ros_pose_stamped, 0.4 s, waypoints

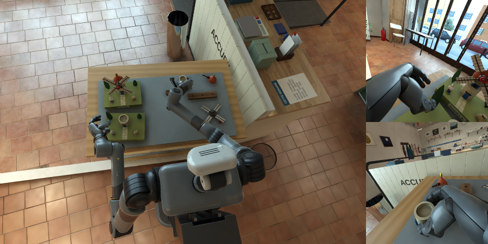R 719 -80 63, 74 9 -67, 12 -99 0, 47, tips 16 14 123, 26 77 124, 6 78 124, -13 40 64. L 467 412 134, 71 -36 -61, -44 -90 0, 41, tips 17 -18 124, 26 -75 125, 6 -76 125, -13 -41 66. Base. Camera 32 136 1184, 33 -14 -93, -15 -98 10
right_pose: {position: {x: 0.7187, y: -0.0802, z: 0.0631}, orientation: {x: -0.912, y: -0.056, z: -0.405, w: 0.026}}
right_gripper: {position: 0.0472}
right_thumb: {thumb_x: 0.0162, thumb_y: 0.0140, thumb_z: 0.1233}
right_index: {index_x: 0.0263, index_y: 0.0772, index_z: 0.1244}
right_middle: {middle_x: 0.0056, middle_y: 0.0781, middle_z: 0.1244}
right_ring: {ring_x: -0.0132, ring_y: 0.0401, ring_z: 0.0639}
left_pose: {position: {x: 0.4669, y: 0.4124, z: 0.1345}, orientation: {x: 0.873, y: -0.204, z: 0.431, w: 0.103}}
left_gripper: {position: 0.0410}
left_thumb: {thumb_x: 0.0167, thumb_y: -0.0179, thumb_z: 0.1235}
left_index: {index_x: 0.0261, index_y: -0.0753, index_z: 0.1252}
left_middle: {middle_x: 0.0056, middle_y: -0.0756, middle_z: 0.1249}
left_ring: {ring_x: -0.0131, ring_y: -0.0405, ring_z: 0.0663}
base: {forward: 0.0000, left: 0.0000, turn_left: 0.000}

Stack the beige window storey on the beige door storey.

right_pose: {position: {x: 0.7183, y: -0.0804, z: 0.0818}, orientation: {x: -0.912, y: -0.056, z: -0.406, w: 0.026}}
right_gripper: {position: 0.0322}
right_thumb: {thumb_x: 0.0183, thumb_y: 0.0358, thumb_z: 0.1194}
right_index: {index_x: 0.0253, index_y: 0.0664, index_z: 0.1225}
right_middle: {middle_x: 0.0056, middle_y: 0.0661, middle_z: 0.1214}
right_ring: {ring_x: -0.0132, ring_y: 0.0402, ring_z: 0.0591}
left_pose: {position: {x: 0.4663, y: 0.4121, z: 0.1350}, orientation: {x: 0.873, y: -0.204, z: 0.431, w: 0.103}}
left_thumb: {thumb_x: 0.0167, thumb_y: -0.0178, thumb_z: 0.1236}
left_index: {index_x: 0.0262, index_y: -0.0752, index_z: 0.1252}
left_middle: {middle_x: 0.0056, middle_y: -0.0754, middle_z: 0.1250}
left_ring: {ring_x: -0.0133, ring_y: -0.0405, ring_z: 0.0664}
